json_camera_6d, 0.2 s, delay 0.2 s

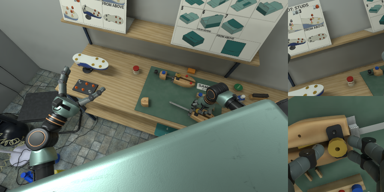R 337 89 835, 0 47 88, -78 -56 29, 32, tips 0 -25 145, 12 23 147, -12 24 146. L -229 -58 523, 43 -84 33, 87 48 9, 126, tips 0 75 145, 12 -74 147, -12 -74 147. Base. Camera 863, 0 -47 -88
{"right": {"position": [0.337, 0.089, 0.835], "rotation": [-0.627, 0.689, -0.363, -0.779, -0.555, 0.292], "gripper": 0.032, "thumb": [0.000, -0.025, 0.145], "index": [0.012, 0.023, 0.147], "middle": [-0.012, 0.024, 0.146]}, "left": {"position": [-0.229, -0.058, 0.523], "rotation": [0.234, -0.246, -0.941, 0.871, 0.482, 0.091], "gripper": 0.126, "thumb": [0.000, 0.075, 0.145], "index": [0.012, -0.074, 0.147], "middle": [-0.012, -0.074, 0.147]}, "base": [0.000, 0.000, 0.000]}

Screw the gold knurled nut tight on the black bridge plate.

{"right": {"position": [0.337, 0.087, 0.836], "rotation": [0.262, 0.853, -0.452, -0.965, 0.230, -0.125], "gripper": 0.032, "thumb": [0.000, -0.025, 0.146], "index": [0.012, 0.024, 0.147], "middle": [-0.012, 0.024, 0.146]}, "left": {"position": [-0.229, -0.058, 0.523], "rotation": [0.233, -0.246, -0.941, 0.872, 0.482, 0.090], "gripper": 0.126, "thumb": [0.000, 0.075, 0.145], "index": [0.012, -0.074, 0.147], "middle": [-0.012, -0.074, 0.147]}, "base": [0.000, 0.000, 0.000]}
